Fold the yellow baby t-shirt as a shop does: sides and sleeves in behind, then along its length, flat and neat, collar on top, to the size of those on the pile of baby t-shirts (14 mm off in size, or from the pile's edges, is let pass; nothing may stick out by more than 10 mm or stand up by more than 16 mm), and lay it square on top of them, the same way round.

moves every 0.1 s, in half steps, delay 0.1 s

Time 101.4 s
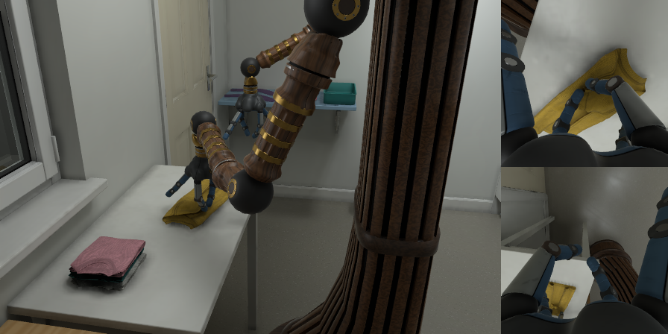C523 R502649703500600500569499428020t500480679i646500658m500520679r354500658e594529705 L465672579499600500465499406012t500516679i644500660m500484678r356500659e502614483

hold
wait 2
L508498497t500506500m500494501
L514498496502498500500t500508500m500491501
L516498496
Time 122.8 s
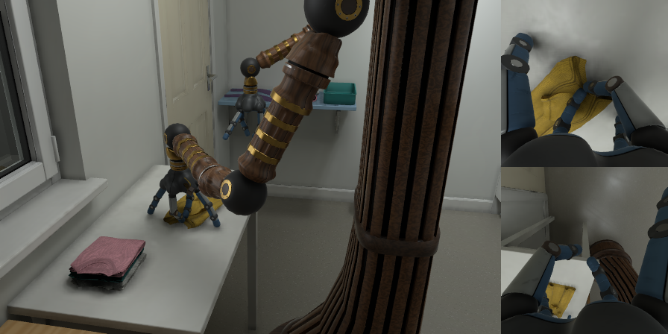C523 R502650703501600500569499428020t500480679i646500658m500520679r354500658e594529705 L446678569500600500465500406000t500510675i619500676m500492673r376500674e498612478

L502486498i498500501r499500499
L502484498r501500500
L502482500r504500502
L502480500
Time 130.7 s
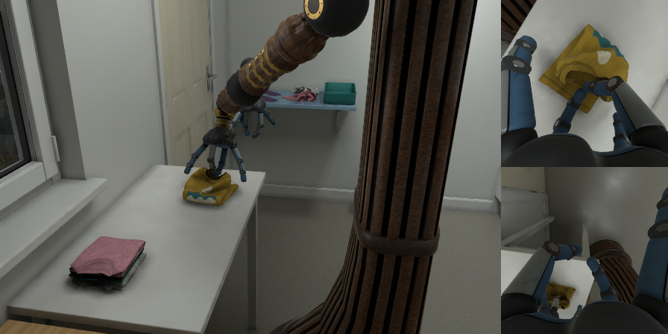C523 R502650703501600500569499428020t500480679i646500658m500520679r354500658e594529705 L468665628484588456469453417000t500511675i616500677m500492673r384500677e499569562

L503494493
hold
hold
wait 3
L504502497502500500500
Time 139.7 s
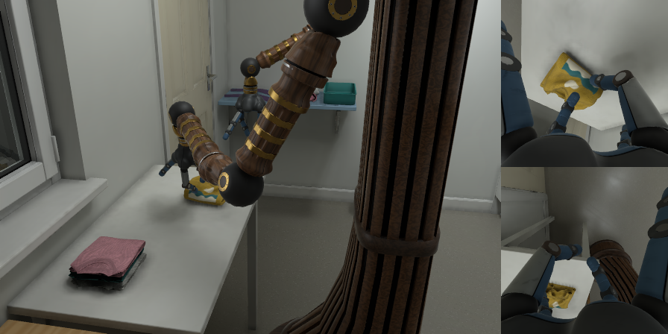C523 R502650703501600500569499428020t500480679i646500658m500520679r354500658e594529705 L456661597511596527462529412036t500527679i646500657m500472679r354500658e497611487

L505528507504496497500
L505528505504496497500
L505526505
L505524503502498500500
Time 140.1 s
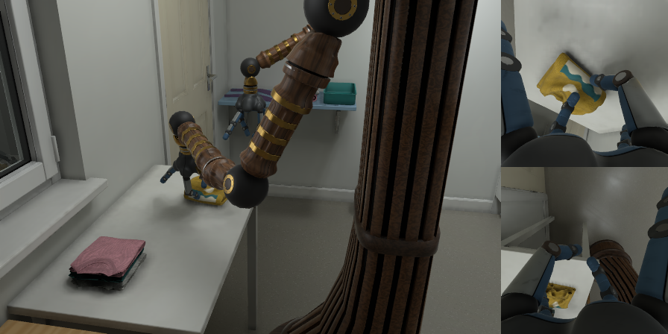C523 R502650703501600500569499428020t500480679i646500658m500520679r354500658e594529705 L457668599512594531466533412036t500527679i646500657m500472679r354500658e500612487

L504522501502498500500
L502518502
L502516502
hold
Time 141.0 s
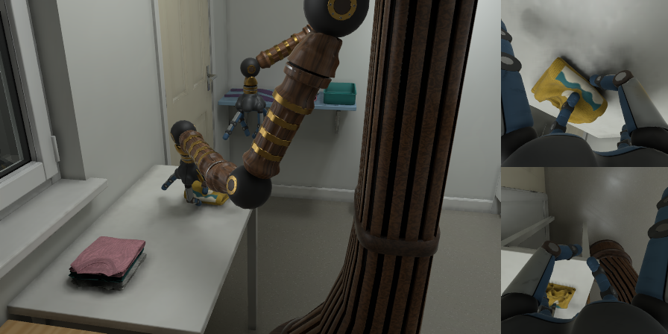C523 R502650703501600500569499428020t500480679i646500658m500520679r354500658e594529705 L458674601512594532468534412036t500527679i646500657m500472679r354500658e502613487

L503502504t500498500i499500500m500502500r499500500
Lt500496501m500503501
L502500502t500497501i501500499
L503500504t500495500m500504500
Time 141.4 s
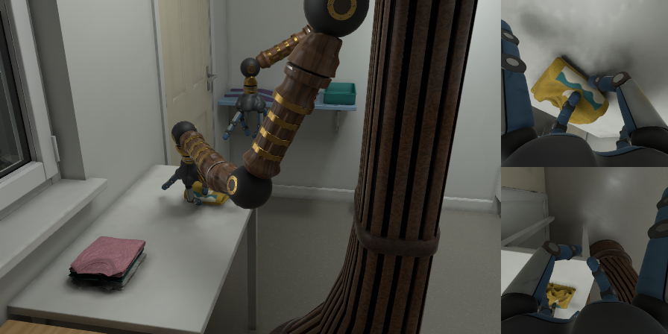C523 R502650703501600500569499428020t500480679i646500658m500520679r354500658e594529705 L458675602512594533467535412028t500523679i642500661m500476679r354500658e502613488

L505500503t500495500m500505500e486494502
L504500501t500495500m500505500
L502500500t500496500m500505500
L502502502t500494497i501500499m500509496r501500500
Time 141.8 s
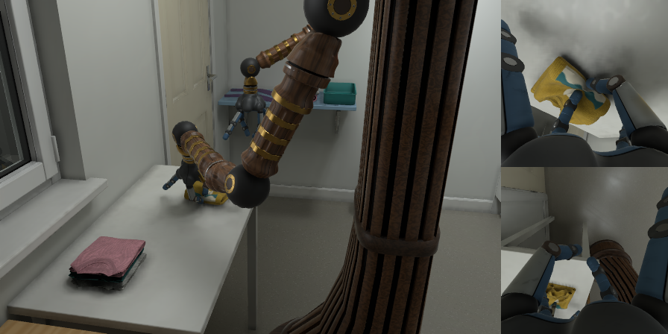C523 R502650703501600500569499428020t500480679i646500658m500520679r354500658e594529705 L458675603512594533467535412016t500517679i644500660m500481679r355500658e501613488

L503502504t500484491i498500501m500522487r503500503
L505500503t500477485i494500505m500532477r506500505
L502500502t500480487i493500506m500528479r507500506
Li494500504r508500506
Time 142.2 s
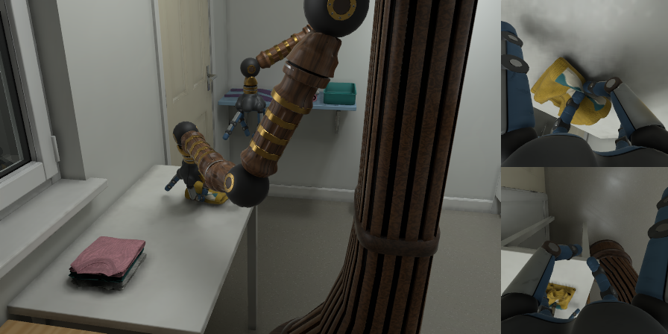C523 R502650703501600500569499428020t500480679i646500658m500520679r354500658e594529705 L459676604512594533467535412000t500509675i637500665m500490675r360500663e500612488

L502498498i495500504r508500506
Li495500503r507500505
Li493500504r506500504
Lr503500502
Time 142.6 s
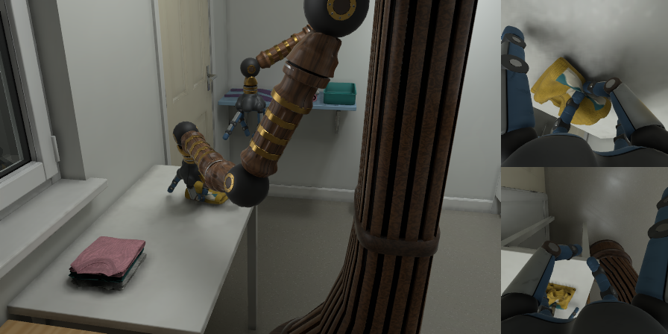C523 R502650703501600500569499428020t500480679i646500658m500520679r354500658e594529705 L459676604512594533467535412000t500509676i630500670m500489675r370500670e500612488

Li494500503r502500501
L502496500i494500503r502500501
L502492502i494500503r502500501
L502488502i494500503r503500502
L504486501i495500502r504500502
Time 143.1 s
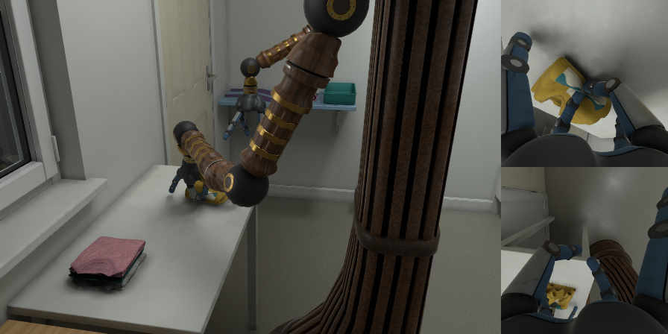C523 R502650703501600500569499428020t500480679i646500658m500520679r354500658e594529705 L459675604512594533467535412000t500509676i621500675m500489675r373500672e500612489

L504486499498498500500r503500501
L502484500i498500501
L502480502r503500501
L502478502r505500502
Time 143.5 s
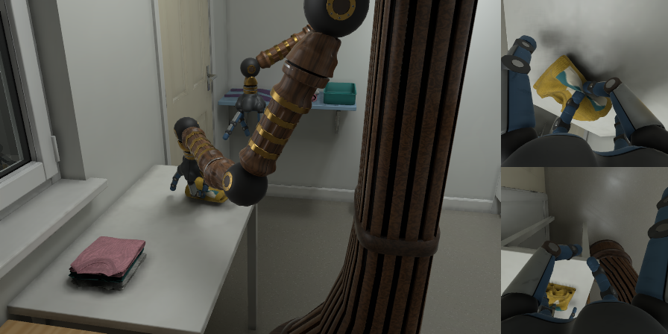C523 R502650703501600500569499428020t500480679i646500658m500520679r354500658e594529705 L459673605511594532468534411000t500509676i616500677m500489675r377500674e499612489

L502476500498500500500r505500502
L502476498r505500502
L502472498498500500500
L502470500498502500500
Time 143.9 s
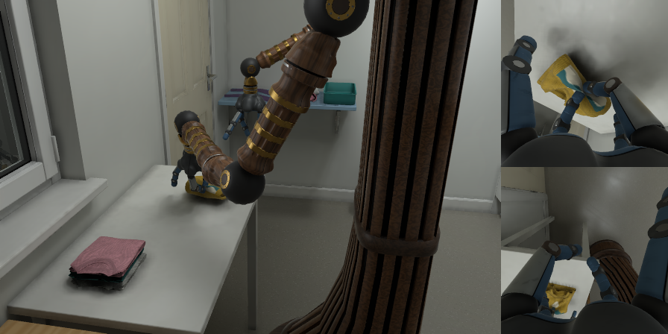C523 R502650703501600500569499428020t500480679i646500658m500520679r354500658e594529705 L459668605511595531468533411000t500509676i616500677m500489675r383500676e497611490

L502466498496502501500
L502462498494500501500
L501456496494500501500
L501454496494500503500
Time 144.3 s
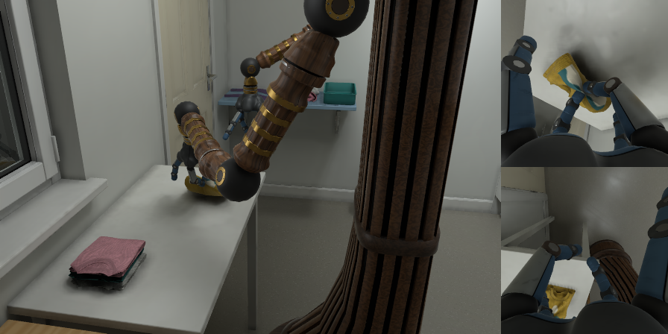C523 R502650703501600500569499428020t500480679i646500658m500520679r354500658e594529705 L459661605510595528468530410000t500509676i616500677m500489675r384500677e494609491

L501454496492500503500
L499454496490500503500
L499456494492500503500
L499458492492500501500
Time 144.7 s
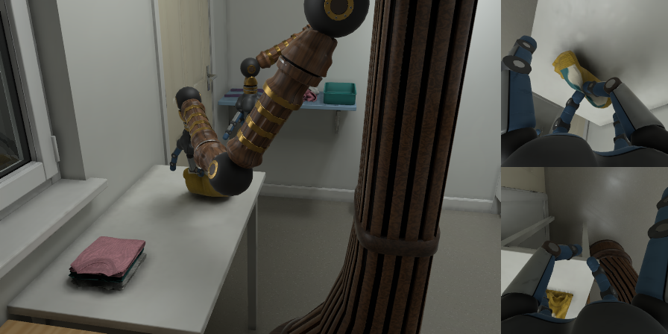C523 R502650703501600500569499428020t500480679i646500658m500520679r354500658e594529705 L459651604508597522467524409000t500509676i616500677m500489675r384500677e490606493

L498458488490500502500
L498458484490500503500
L495458481490502503500
L495462479490500503500
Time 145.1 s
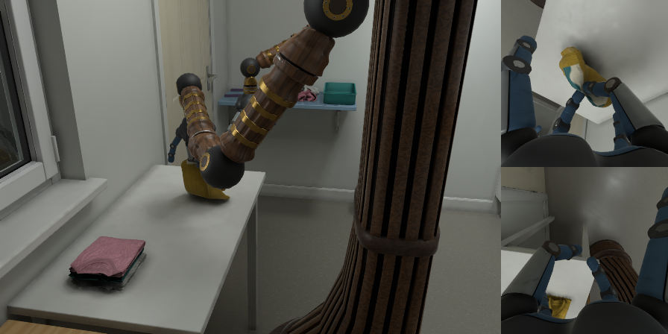C523 R502650703501600500569499428020t500480679i646500658m500520679r354500658e594529705 L458642602506599516467517407000t500509676i616500677m500489675r384500677e485603495

L492466477492500503500e472482504
L494472475492500501500e474482500
L492476473492500501500e469478495
L494480473492500503500e464474489
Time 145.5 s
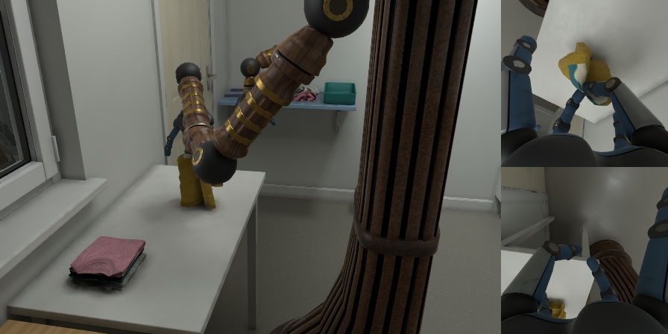C523 R502650703501600500569499428020t500480679i646500658m500520679r354500658e594529705 L456635597504599510467511406000t500509676i616500677m500490675r384500677e480600495

L491484469492500503500e461472482
L491486465494498501500e462472477
L488486463494498501500e464472475
L488488463494498501500e466472473
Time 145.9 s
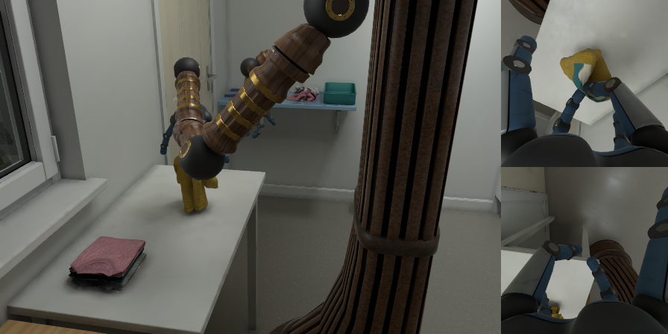C523 R502650703501600499569499428020t500480679i646500658m500520679r354500658e594529705 L454631591501600505467505406000t500509676i616500677m500490675r385500677e473595490

L488490463e466470473
L488492463496498501500e467470471
L491494465496498501500e467468473
L492496471496498501500e470468476
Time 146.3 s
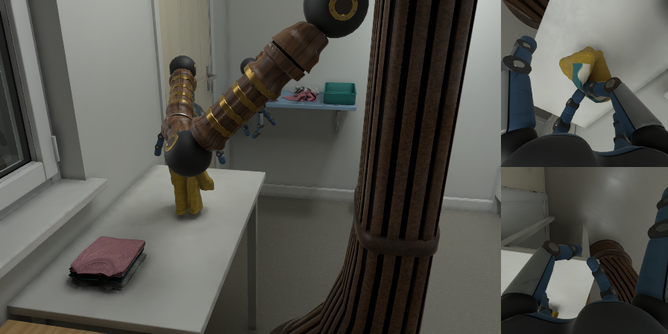C523 R502650703501600499569499428020t500480679i646500658m500520679r354500658e594529705 L451629583500600502468502405000t500509676i616500677m500490675r385500677e466589483

L495498483e480478489
hold
hold
hold
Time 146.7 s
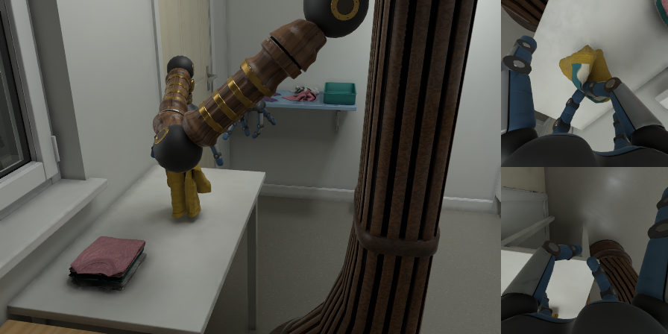C523 R502650703501600500569499428020t500480679i646500658m500520679r354500658e594529705 L450629579500600500469500405000t500509676i616500677m500490675r385500677e462585479

hold
hold
hold
hold
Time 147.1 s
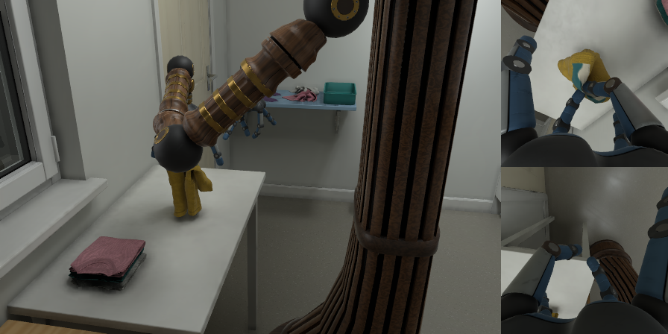C523 R502650703501600500569499428020t500480679i646500658m500520679r354500658e594529705 L450629580500600500469500405000t500509676i616500677m500490675r385500677e462585479

hold
hold
hold
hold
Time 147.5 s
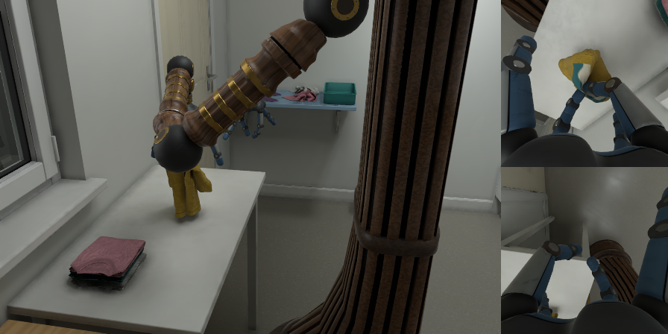C523 R502650703501600500569499428020t500480679i646500658m500520679r354500658e594529705 L450629580500600500469500405000t500509676i616500677m500490675r385500677e462585479

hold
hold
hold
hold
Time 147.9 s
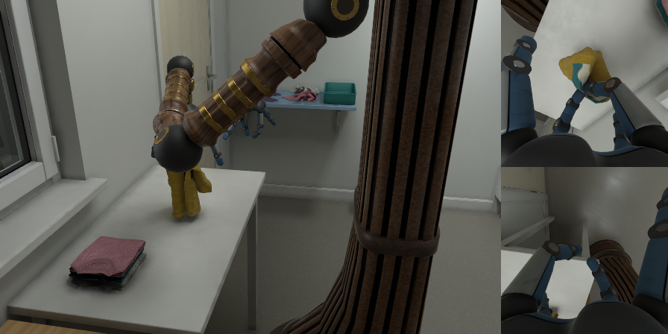C523 R502650703501600500569499428020t500480679i646500658m500520679r354500658e594529705 L450629580500600500469500405000t500509676i616500677m500490675r385500677e462585479

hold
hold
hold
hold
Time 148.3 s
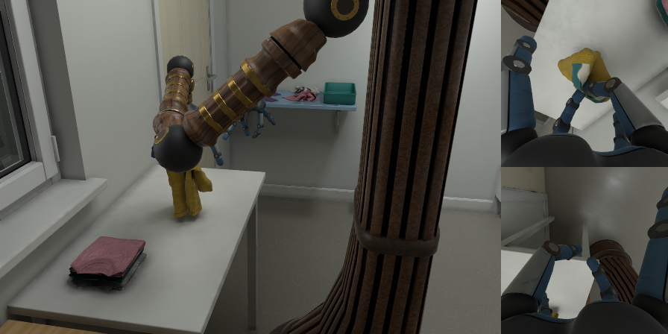C523 R502650703501600500569499428020t500480679i646500658m500520679r354500658e594529705 L450629580500600500469500405000t500509676i616500677m500490675r385500677e462585479

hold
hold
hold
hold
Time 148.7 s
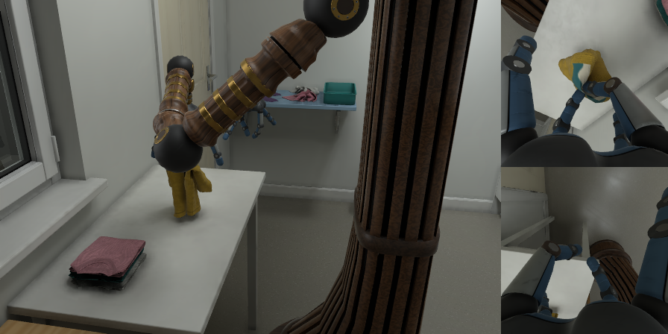C523 R502650703501600500569499428020t500480679i646500658m500520679r354500658e594529705 L450629580500600500469500405000t500509676i616500677m500490675r385500677e462585479

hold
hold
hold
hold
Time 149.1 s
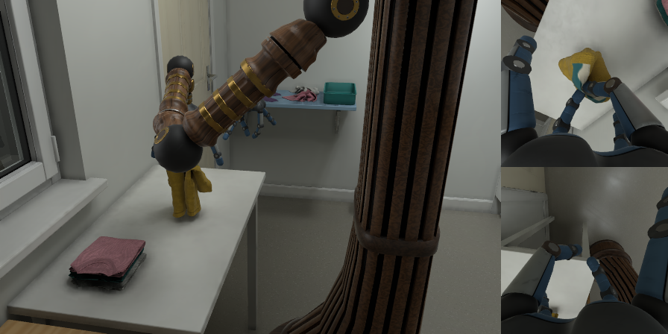C523 R502650703501600500569499428020t500480679i646500658m500520679r354500658e594529705 L450629580500600500469500405000t500509676i616500677m500490675r385500677e462585479

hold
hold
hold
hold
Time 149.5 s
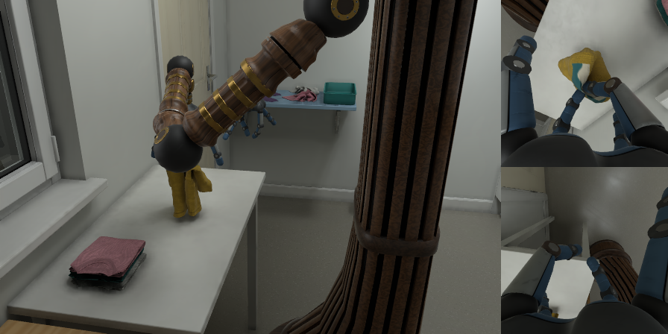C523 R502650703501600500569499428020t500480679i646500658m500520679r354500658e594529705 L450629580500600500469500405000t500509676i616500677m500490675r385500677e462585479

L502498502500492500500e493494507
L505498507500486500500e487488510
L506498511500484500500e481480511
L504498514500482500500e477472510
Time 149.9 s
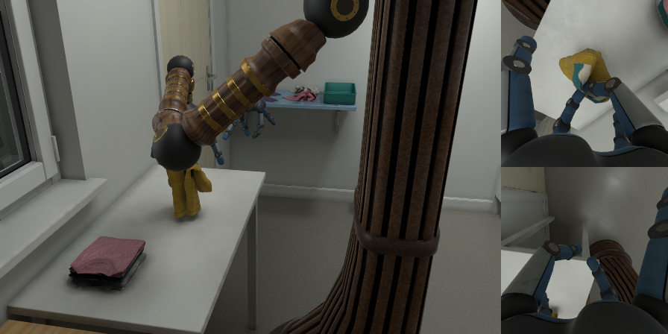C523 R502650703501600500569499428020t500480679i646500658m500520679r354500658e594529705 L450629580500600500474500403000t500509676i616500677m500490675r385500677e461584480

L504496514500480500500e475468510
L504496514502478500500e477470512
L504498516502478500500e477470512
L504498516500476500500e478468515
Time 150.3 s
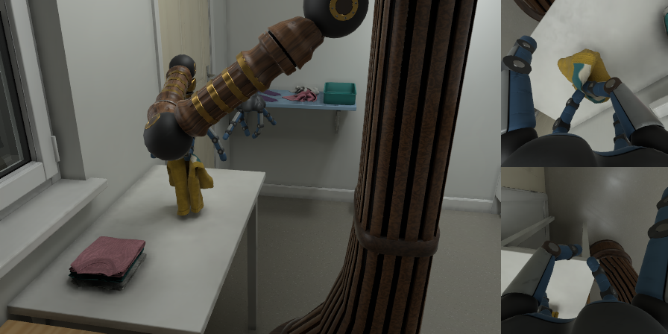C523 R502650703501600500569499428020t500480679i646500658m500520679r354500658e594529705 L451629584500600500489500401000t500509676i616500677m500490675r385500677e456578482

L506498515500476500500e480472517
L505498517502474500500e491486520
L507498517502474500500
L507496519500474500500
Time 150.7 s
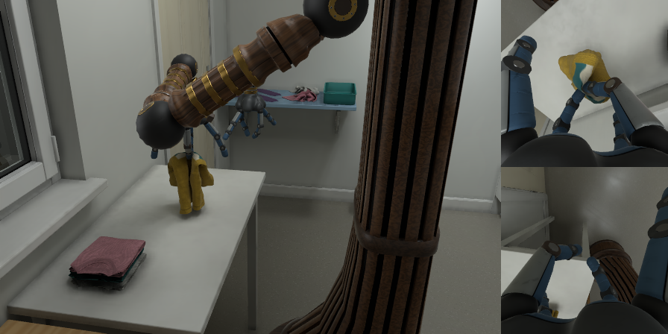C523 R502650703501600500569499428020t500480679i646500658m500520679r354500658e594529705 L452629588500600500508500400000t500509676i616500677m501490675r385500677e453573485

L505498519500472500500
L505498521502470500500
L507498521502470500500
L507498521500470502500e507502529
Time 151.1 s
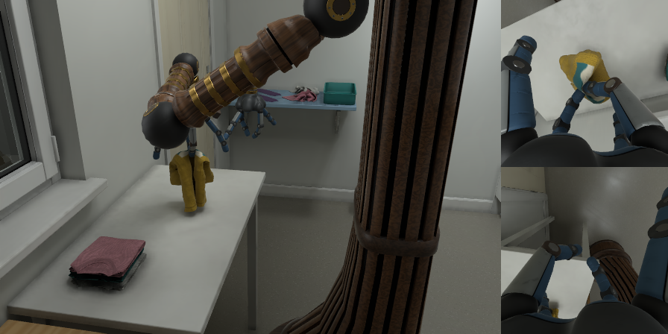C523 R502650703501600500569499428020t500480679i646500658m500520679r354500658e594529705 L453629593501600500530500404000t500509676i616500677m501490675r385500677e455575490

L507498521500468502500e496488529
L505498521500466500500e490478526
L506498523502468500500e496486527
L508498523502468500500e505500530
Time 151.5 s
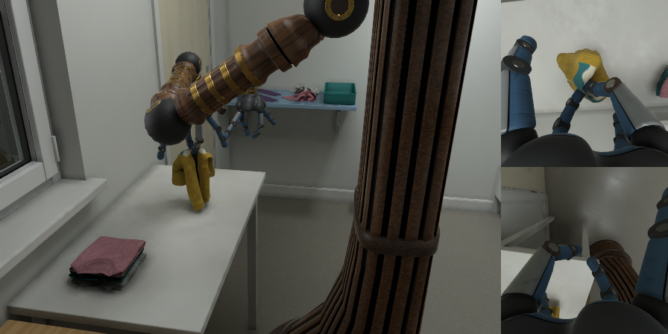C523 R502650703501600500569499428020t500480679i646500658m500520679r354500658e594529705 L454629598500600499552499415000t500509676i616500677m501490675r385500677e454574495

L508498523500466500500e509506531
L508498523500464500500e511506533
L508498525502466502500
L508500523502466502500
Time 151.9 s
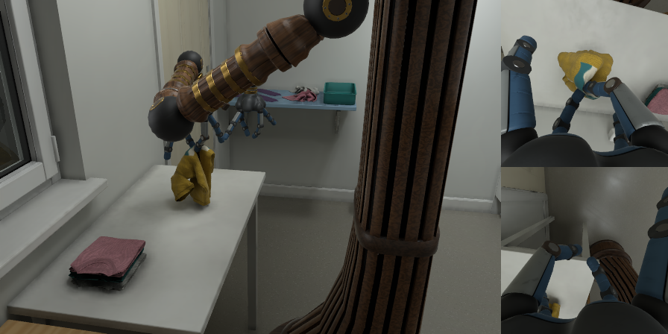C523 R502650703501600500569499428020t500480679i646500658m500520679r354500658e594529705 L455629604501600499573499431000t500509676i616500677m501490675r385500677e456574501

L508498525500466500500
L506498525500464500500
L508498525500464502500
L508498523500466502500
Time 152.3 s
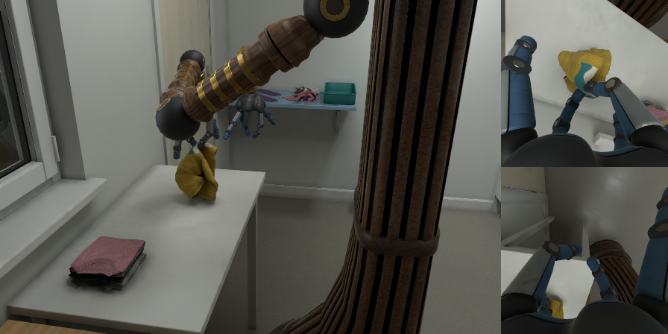C523 R502650703501600500569499428020t500480679i646500658m500520679r354500658e594529705 L456629610501600500588499453000t500509676i616500677m502490675r385500677e459576508

L508498523502466500500e508498529
L508498523502464500500
L506498523500464502500
L508498525500466502500
